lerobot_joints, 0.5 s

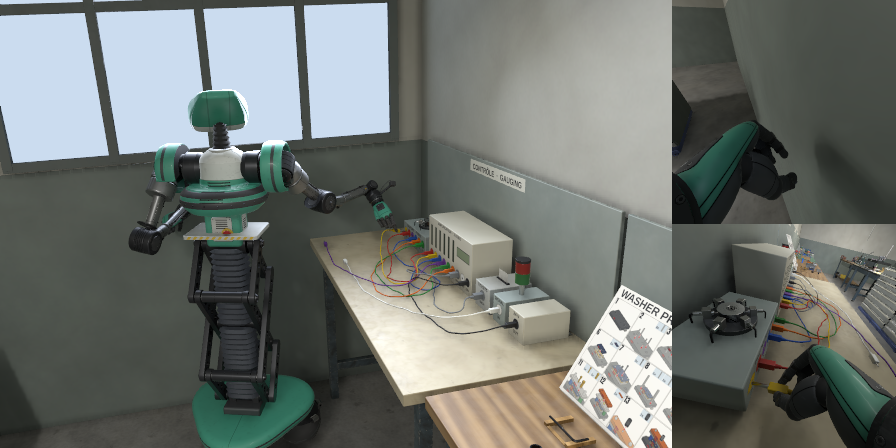R joints 42 19 27 48 -48 -104 138, 404 -622 62, 6 -43 -90, -98 -20 3, 1, tips 15 35 124, 16 58 125, 7 45 63, -10 43 56, -22 41 51. L joints -36 13 0 144 -37 -91 122, 282 365 100, 57 15 -81, 27 -96 2, 13, tips 15 -27 125, 15 -66 125, 6 -43 74, -10 -40 66, -22 -39 60. Torso joints 361. Base. Camera -1999 -735 850, 94 15 -30, 14 -99 -5
{"right_j1.pos": 42.0, "right_j2.pos": 19.5, "right_j3.pos": 26.5, "right_j4.pos": 48.1, "right_j5.pos": -47.9, "right_j6.pos": -103.7, "right_j7.pos": 137.8, "right_grip.pos": 1, "right_thumb_x.pos": 14.8, "right_thumb_y.pos": 35.0, "right_thumb_z.pos": 123.7, "right_index_x.pos": 15.8, "right_index_y.pos": 57.7, "right_index_z.pos": 125.1, "right_middle_x.pos": 6.8, "right_middle_y.pos": 44.8, "right_middle_z.pos": 63.1, "right_ring_x.pos": -10.2, "right_ring_y.pos": 43.0, "right_ring_z.pos": 56.2, "right_little_x.pos": -21.8, "right_little_y.pos": 41.4, "right_little_z.pos": 50.9, "left_j1.pos": -36.2, "left_j2.pos": 12.8, "left_j3.pos": 0.2, "left_j4.pos": 143.9, "left_j5.pos": -37.0, "left_j6.pos": -90.8, "left_j7.pos": 121.9, "left_grip.pos": 13, "left_thumb_x.pos": 14.8, "left_thumb_y.pos": -27.3, "left_thumb_z.pos": 124.8, "left_index_x.pos": 15.1, "left_index_y.pos": -66.5, "left_index_z.pos": 125.4, "left_middle_x.pos": 6.5, "left_middle_y.pos": -43.4, "left_middle_z.pos": 74.0, "left_ring_x.pos": -10.0, "left_ring_y.pos": -40.4, "left_ring_z.pos": 65.7, "left_little_x.pos": -21.6, "left_little_y.pos": -39.2, "left_little_z.pos": 59.6, "t1.pos": 361.3, "forward.pos": 0.0, "left.pos": 0.0, "turn_left.pos": 0.0}

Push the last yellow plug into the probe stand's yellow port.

{"right_j1.pos": 40.1, "right_j2.pos": 18.3, "right_j3.pos": 26.6, "right_j4.pos": 51.6, "right_j5.pos": -47.9, "right_j6.pos": -104.9, "right_j7.pos": 137.1, "right_grip.pos": 0, "right_thumb_x.pos": 19.5, "right_thumb_y.pos": 58.2, "right_thumb_z.pos": 114.6, "right_index_x.pos": 20.9, "right_index_y.pos": 33.4, "right_index_z.pos": 114.0, "right_middle_x.pos": 6.7, "right_middle_y.pos": 44.8, "right_middle_z.pos": 62.9, "right_ring_x.pos": -10.6, "right_ring_y.pos": 42.5, "right_ring_z.pos": 55.8, "right_little_x.pos": -21.1, "right_little_y.pos": 40.5, "right_little_z.pos": 51.6, "left_j1.pos": -36.2, "left_j2.pos": 12.8, "left_j3.pos": 0.2, "left_j4.pos": 143.9, "left_j5.pos": -37.0, "left_j6.pos": -90.8, "left_j7.pos": 121.9, "left_grip.pos": 13, "left_thumb_x.pos": 15.0, "left_thumb_y.pos": -27.3, "left_thumb_z.pos": 124.3, "left_index_x.pos": 15.0, "left_index_y.pos": -66.4, "left_index_z.pos": 125.4, "left_middle_x.pos": 6.4, "left_middle_y.pos": -43.4, "left_middle_z.pos": 74.1, "left_ring_x.pos": -10.0, "left_ring_y.pos": -40.4, "left_ring_z.pos": 65.4, "left_little_x.pos": -21.3, "left_little_y.pos": -39.2, "left_little_z.pos": 59.3, "t1.pos": 361.3, "forward.pos": 0.1, "left.pos": -0.2, "turn_left.pos": 0.0}
